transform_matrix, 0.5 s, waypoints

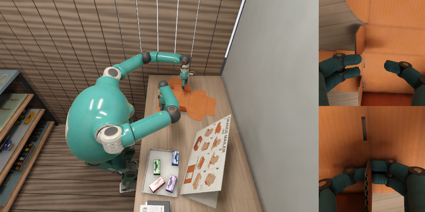R 411 157 1, 7 -1 -100, -46 -89 -2, 0, tips 0 -10 127, 12 5 129, -12 5 129. L 593 287 84, 5 -5 -100, -43 -90 2, 35, tips 0 28 133, 12 -23 129, -12 -25 129. Base. Camera 203 -694 1030, 12 65 -75, 98 -20 -1
right matrix: 0.885 -0.460 0.067 0.411 -0.461 -0.887 -0.010 0.157 0.064 -0.022 -0.998 0.001; gripper: 0.000; thumb: 0.000 -0.010 0.127; index: 0.012 0.005 0.129; middle: -0.012 0.005 0.129
left matrix: 0.902 -0.428 0.054 0.593 -0.426 -0.903 -0.049 0.287 0.070 0.021 -0.997 0.084; gripper: 0.035; thumb: 0.000 0.028 0.133; index: 0.012 -0.023 0.129; middle: -0.012 -0.025 0.129
base: 0.000 0.000 0.000

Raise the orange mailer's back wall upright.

right matrix: 0.889 -0.456 0.050 0.411 -0.456 -0.890 -0.009 0.156 0.048 -0.015 -0.999 -0.010; thumb: 0.000 -0.001 0.123; index: 0.012 -0.004 0.126; middle: -0.012 -0.004 0.125
left matrix: 0.903 -0.428 0.038 0.621 -0.427 -0.904 -0.038 0.302 0.051 0.019 -0.999 0.088; gripper: 0.039; thumb: 0.000 0.029 0.129; index: 0.012 -0.028 0.130; middle: -0.012 -0.028 0.130
